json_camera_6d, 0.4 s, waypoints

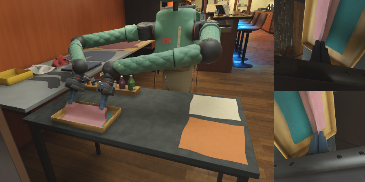R -364 61 1009, -18 97 -18, -32 -23 -92, 2. L -179 85 940, -18 97 -18, 32 23 92, 2. Base. Camera 525, -5 -91 -41
{"right": {"position": [-0.364, 0.061, 1.009], "rotation": [0.929, 0.112, -0.352, -0.321, -0.229, -0.919], "gripper": 0.002}, "left": {"position": [-0.179, 0.085, 0.940], "rotation": [-0.930, -0.112, 0.350, 0.318, 0.232, 0.919], "gripper": 0.002}, "base": [0.000, 0.000, 0.000]}

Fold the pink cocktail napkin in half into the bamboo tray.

{"right": {"position": [-0.357, 0.070, 1.033], "rotation": [0.930, 0.112, -0.351, -0.315, -0.257, -0.914], "gripper": 0.000}, "left": {"position": [-0.172, 0.093, 0.963], "rotation": [-0.929, -0.108, 0.353, 0.317, 0.256, 0.913], "gripper": 0.000}, "base": [0.000, 0.000, 0.000]}
